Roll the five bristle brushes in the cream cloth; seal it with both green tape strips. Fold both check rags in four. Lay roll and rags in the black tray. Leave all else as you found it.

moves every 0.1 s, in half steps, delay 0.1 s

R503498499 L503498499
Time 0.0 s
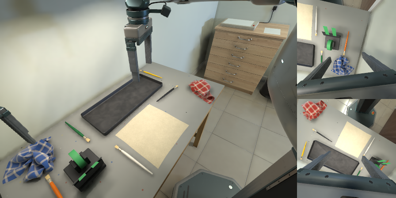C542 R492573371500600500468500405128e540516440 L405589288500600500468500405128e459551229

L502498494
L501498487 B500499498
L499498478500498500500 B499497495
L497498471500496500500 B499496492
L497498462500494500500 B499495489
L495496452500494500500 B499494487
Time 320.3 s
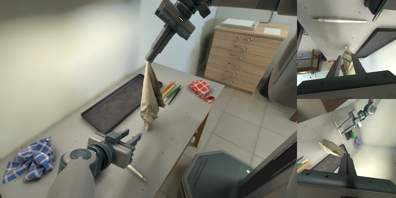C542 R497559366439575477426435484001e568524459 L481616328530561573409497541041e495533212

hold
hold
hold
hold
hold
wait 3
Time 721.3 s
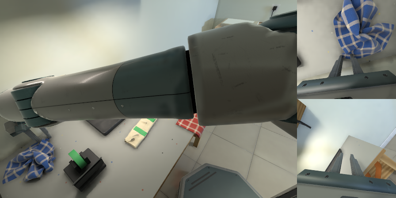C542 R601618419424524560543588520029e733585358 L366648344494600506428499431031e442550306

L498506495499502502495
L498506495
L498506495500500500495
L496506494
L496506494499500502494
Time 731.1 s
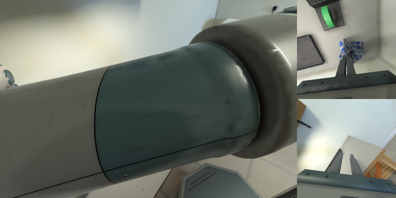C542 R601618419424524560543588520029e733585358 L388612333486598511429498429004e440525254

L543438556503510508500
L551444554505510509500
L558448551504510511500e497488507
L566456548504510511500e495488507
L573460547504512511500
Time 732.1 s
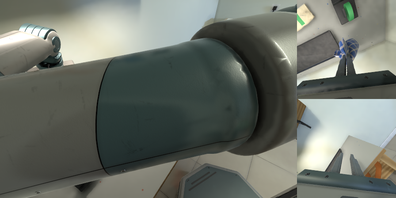C542 R601618419424524560543588520029e733585358 L415593354473594520419489442004e440522256

L588468503502512510500
L587466496501512507500
L586464491499512506500
L584458488498512506500
L580454486497512503500
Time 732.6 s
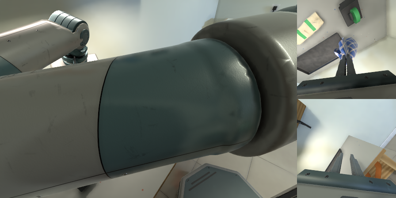C542 R601618419424524560543588520029e733585358 L433585354469592523415484449004e440521255

L576446485496512500500
L569438486496510500500
L563430486494510498500
L558426486493508497500e496474524
L553422488493508497500e495470531
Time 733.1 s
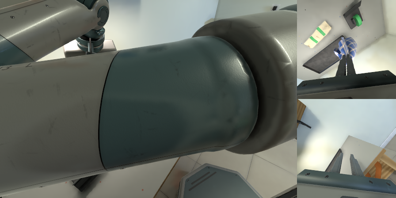C542 R601618419424524560543588520029e733585358 L449573352470592523412482457004e439519257

L550420491493508497500e495466533
L546418494493508497500
L541422496493506495500
L532438496
L520456498497502497500
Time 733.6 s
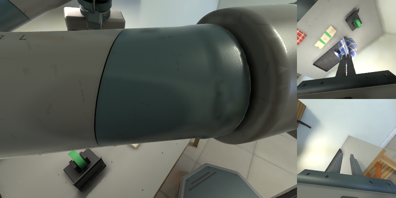C542 R601618419424524560543588520029e733585358 L459556350473594521409482462004e438512263

L510476498
L505488498
hold
hold
hold
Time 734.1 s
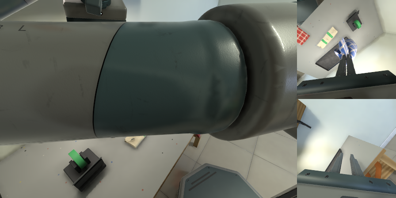C542 R601618419424524560543588520029e733585358 L460552350474595520409483463004e438510266

hold
hold
L501500498
hold
hold
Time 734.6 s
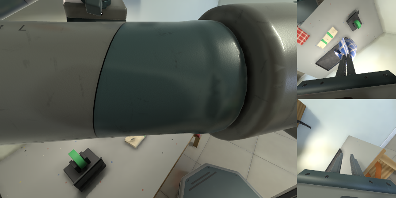C542 R601618419424524560543588520029e733585358 L460552350474595520409483463004e438510266

hold
hold
hold
hold
hold
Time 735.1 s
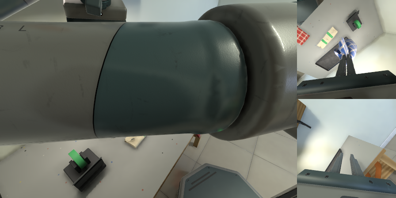C542 R601618419424524560543588520029e733585358 L460552350474595520409483463004e438510266

hold
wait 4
B500498502
B501491507
B502480514
B504469523
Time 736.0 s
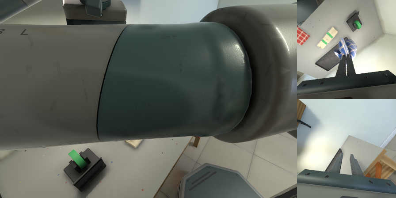C542 R601618419423524559543588520029e734585359 L461553349474595520409483462004e439510265

B505458530
B506449537
B507442543
B509437548
B510433550
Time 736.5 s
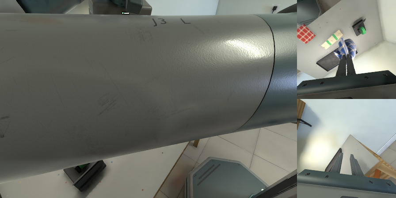C542 R606618433416524549540588526029e744585387 L476552346472595516415483451004e462510260

B510430552
B510430552
B510432551
B509437547
B508442543
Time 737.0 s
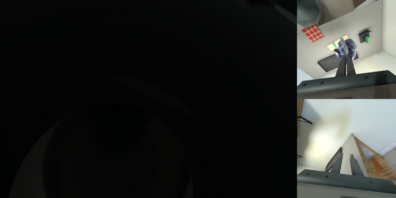C542 R609618453409524533535588532029e753585433 L497552344469595511425483436004e499510256

B507449538
B505458532
B503469524
B502480515
L499500491500500500500 B501491507
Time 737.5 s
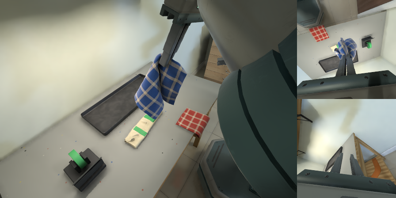C542 R609618466405524522531588536029e754585465 L511552345468594507433482428004e525510258

hold
hold
hold
hold
hold
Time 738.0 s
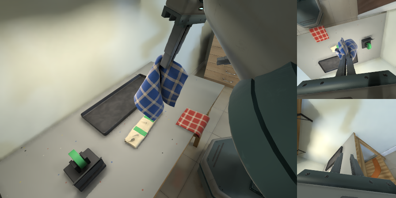C542 R609618466405524521531588536029e754585468 L511553344468595507433483427004e527510258

hold
hold
hold
hold
hold
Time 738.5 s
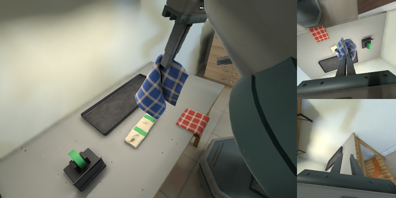C542 R609618466405524521530588536029e754585468 L511552344468595506433482427004e527510258

hold
hold
hold
hold
hold
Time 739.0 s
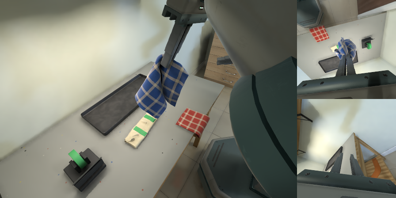C542 R609618467405524521530588536029e754585468 L511552344468595506433482427004e527510258

hold
hold
hold
hold
hold
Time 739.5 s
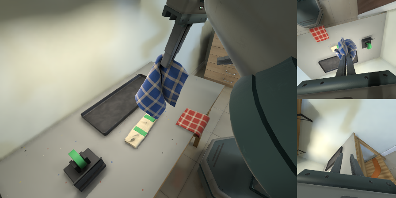C542 R609618467405524521530588536029e754585468 L511552344468595506433482427004e527510258

hold
hold
hold
hold
hold
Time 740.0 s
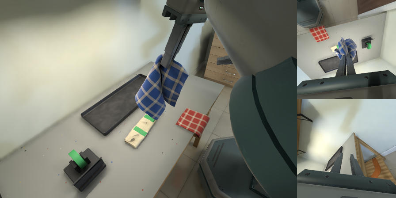C542 R609618466405524521530588536029e754585468 L511552344468595506433482427004e527510258

hold
hold
hold
hold
R501498498504496502500 L508498508
R501496498508494501500 L515498522501500498500
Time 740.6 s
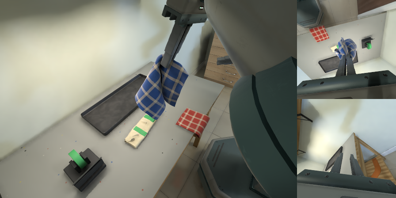C542 R609618466405524521530588536029e754585468 L511552344468595506433482427004e527510258

R499496497516488503500 L527498542
R496494498523482503500 L537498562502500496500
R495492496528476506500 L546498576501502494500
R495492496530474506500 L549500582501502492500
R494490493532474507500 L551500583501502492500
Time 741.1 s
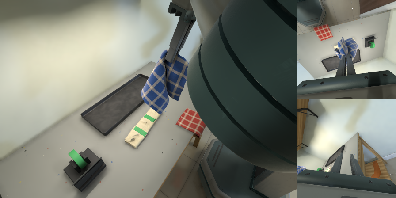C542 R608617466403520514524583550029e755584468 L516552354470595507433484427004e521508268

R494492493532474507500 L552500581503500493500e467474597
R493490491531474509500 L552498581503500493500
R495492491531476509504 L552498581503502493500
R496492489531476509500 L552498581503502493500
R493492491533476510500 L554498582503502493500
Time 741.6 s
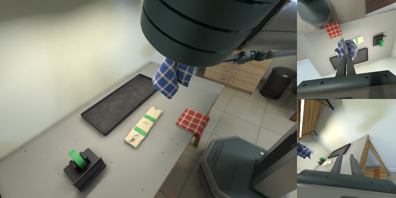C542 R606616465401512499507570571033e756591457 L527553372475597508432489428004e513503289

R491490490532476512500 L554500582503500493500
R490490489532476512500 L554500582503500493500
R490488487532476512500 L552500581503500493500e494484595
R491490485532476512503 L552498581503500493500
R491488485531476513500 L555498580503500493500
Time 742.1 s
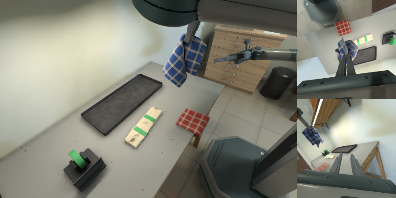C542 R604614462402506483488551585033e750601446 L537553390481598510431494428004e509499311

R489490484529476513494 L555498580503502493500
R487488484531476513500 L555500580503502493500
R487488484531476513500 L553500579503502493500
R486488481530476515500 L553500579504500491500
R486488481530476515500 L555498580504500491500
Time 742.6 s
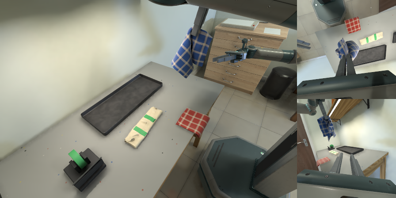C542 R602612459406502466468527591030e743606447 L548553409486598511430498428004e510497332

R487488479529476514500 L554498578504500491500
R487488479527478514504 L550500572503500493500
R489490484521482511500 L539500556502500494500
R493492486516488509500 L529500539
L516498518
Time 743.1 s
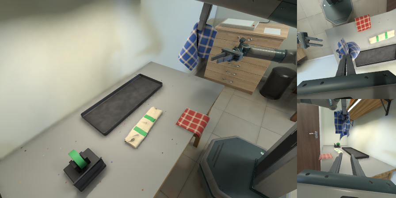C542 R599610456413500451451504587034e735609453 L559553426492599513431504428004e514497350

Le504494506
L501498498503500499500
hold
R499498497500500500503
hold
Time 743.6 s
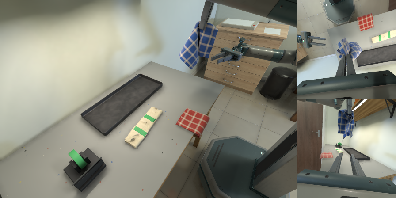C542 R598609455414500449449500586034e734609453 L561553428493599514431505428004e515497352

R501500498500500500495 L502498496
hold
R501498498
hold
hold
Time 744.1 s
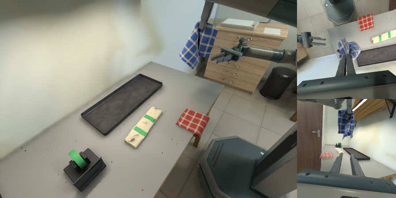C542 R598610455414500449449500586031e734609453 L561553428493599514431505428004e515497352

hold
hold
hold
hold
L498498495
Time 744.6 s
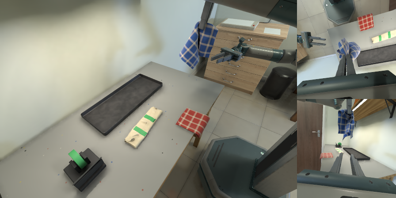C542 R598609455414500449449500586031e733609454 L561553428493599514431505428004e515497352

hold
hold
hold
L502498496
hold
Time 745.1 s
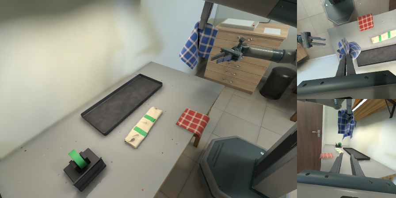C542 R598609455414500449449500586031e733609454 L560553428493599514431505428004e514497351

hold
hold
hold
hold
hold
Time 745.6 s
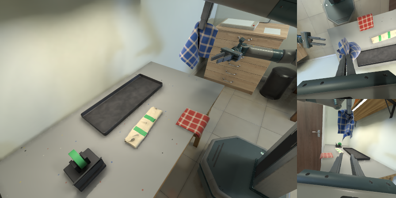C542 R598609455414500449449500586031e733609454 L561553428493599514431505428004e514497351

hold
hold
hold
hold
hold
hold
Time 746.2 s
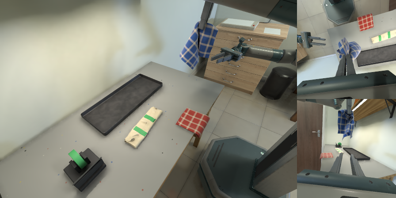C542 R598609455414500449449500586031e733609454 L560553428493599514431505428004e514497351

hold
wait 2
R499496491502502501500 L501500498
R498494484502506501500 L501504498
R496492470500512500500 L499510497
R492488457500520500500 L499516497
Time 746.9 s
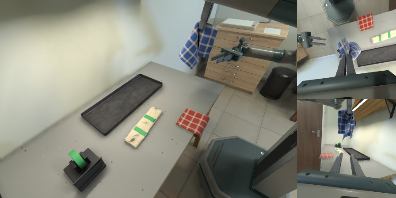C542 R598609454413500450450500587031e734610453 L560553428493599514431505428004e514497352

R489486450500524500500 L497520497
R486484446500526500500 L499522497
R484484447500526500500 L498522499
R480484446500526500500 L498522499
R477484447500524500500e504512436 L498522499
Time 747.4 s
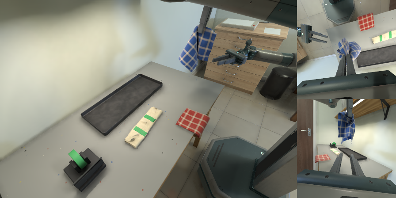C542 R596607444406500465465500594031e740610441 L560558428493599514431505428004e514500352

R476484448500524500500e492518427 L498522499
R474486450500524500500e481524407 L498520499
R471486451500524500500 L498520499
R469486452499524502500 L498522499
R467486455500522500500 L498522499
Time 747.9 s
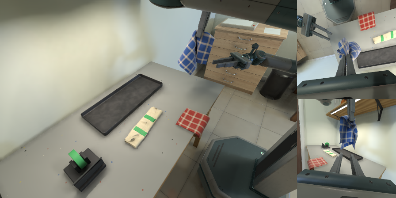C542 R590604433401500483483500599031e738614423 L559563429493599514431505428004e513503352

R465488455500522500500 L498522499
R464488456500522500500 L497520501
R463490460500520500500 L499522502
R464490463500518500500 L500520500
R471492470500514500500 L500516500
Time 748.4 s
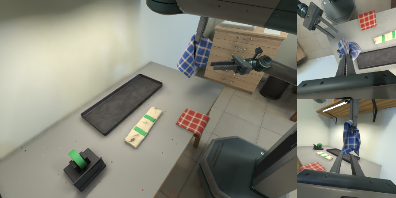C542 R582601424400500500500500600031e727617391 L559568429493599514431505428004e513506352

R480496481500510500500 L500510500
R491498490
hold
hold
hold
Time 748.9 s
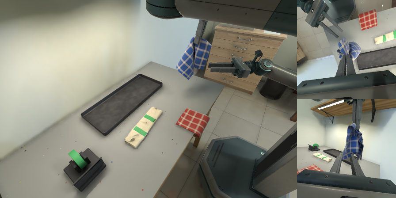C542 R578601419400500507507500600031e720615377 L558571429493599514431505428004e513508352

hold
hold
hold
hold
hold
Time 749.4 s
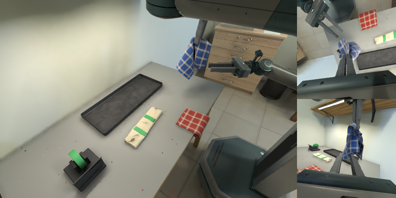C542 R578601419400500507507500600031e720615377 L558571429493599514431505428004e513508352

L504498502
hold
hold
hold
hold
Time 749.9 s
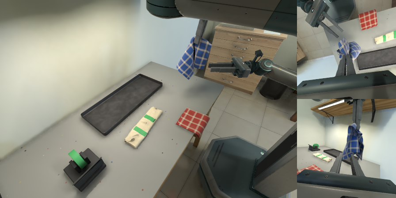C542 R578601419400500507507500600031e720615377 L558571429493599514431505428004e513508352

hold
hold
hold
hold
hold
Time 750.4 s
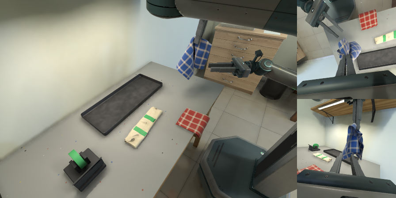C542 R578601419400500507507500600031e720615377 L558571429493599514431505428004e513508352

hold
hold
hold
hold
Re504504515
Re510508528
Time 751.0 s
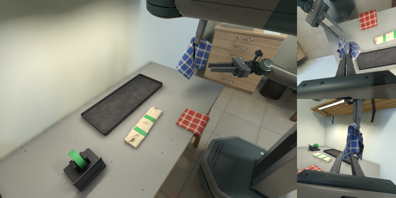C542 R578601419400500507507500600031e720615377 L558571429493599514431505428004e513508352

Re513510536
R500498500
R496498500
R487498501
R480498502
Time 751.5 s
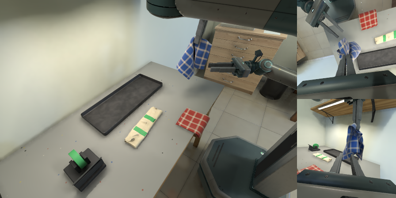C542 R578601420400500507507500600031e722616382 L558571429493599514431505428004e513508352

R472498503
R470498504
R471500503
R471500503e463510499
R472498503e467510505
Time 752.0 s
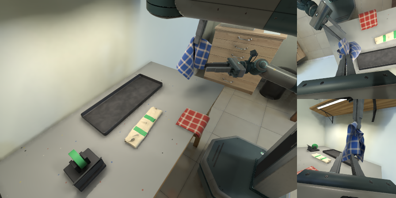C542 R572601420400500507507500600031e715618381 L558571429493599514431505428004e513508352

R472498503e469512511
R480498502e475508509
R487498501e481506505
R494498499e488504502
Re493502501
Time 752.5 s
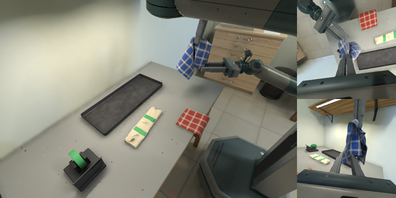C542 R566601421400500507507500600031e709620382 L558571429493599514431505428004e513508352

hold
hold
hold
R502498501500500500496
hold
hold
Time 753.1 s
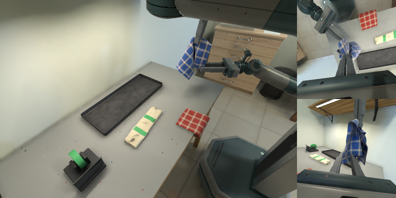C542 R566601421400500507507500600030e709620382 L558571429493599514431505428004e513508352

hold
R503498499500500500492
hold
R503498499500500500491
hold
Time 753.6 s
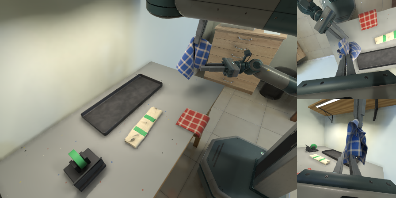C542 R566601421400500507507500600019e708620382 L558571429493599514431505428004e513508352

R503498499500500500496
hold
R501498498500500500495e498502504
Re501502509
hold
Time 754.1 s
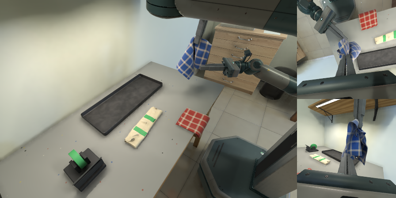C542 R566600421400500507507500600002e708620382 L558571429493599514431505428004e513508352

Re501502509
hold
hold
hold
hold
L498502499
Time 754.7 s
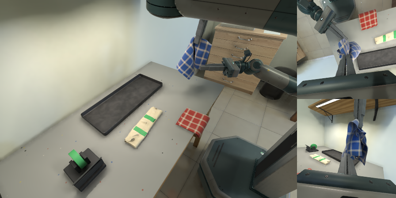C542 R565600421400500507507500600002e709621384 L558571429493599514431505428004e513508352

L494506499
L482516501
L473522502
L466528503
L464530502
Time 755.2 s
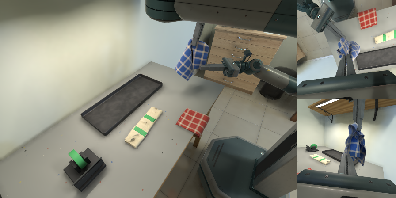C542 R565600421400500507507500600002e709621384 L555574430493599514431505428004e512510351

L464530502
L467528501
L473522502
L480514500
L491506501
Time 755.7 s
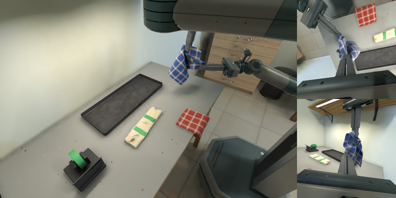C542 R565600421400500507507500600002e709621384 L547580430493599514431505428004e511515347

hold
hold
hold
hold
hold
